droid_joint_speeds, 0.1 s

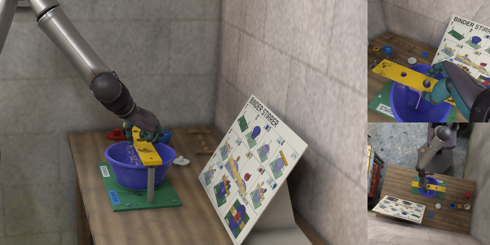R joints -5 30 -34 113 87 41 -76, 539 -75 139, 5 38 -92, 99 -14 -1, 41, tips 14 19 124, 23 76 125, 6 76 125, -10 43 56, -22 42 51. Torso joints 655. Base. Camera -10 -1604 746, 39 87 -32, 92 -39 4

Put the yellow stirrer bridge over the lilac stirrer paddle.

[0.03, 0.06, 0.04, 0.01, 0.09, 0.00, -0.10, 0.72, 0.000, 0.000, 0.000, 0.000, 0.000, 0.000, 0.000, 0.000, 0.000, 0.000, 0.000, 0.000, 0.000, 0.000, 0.000, 0.000, 0.000, 0.000, 0.00]
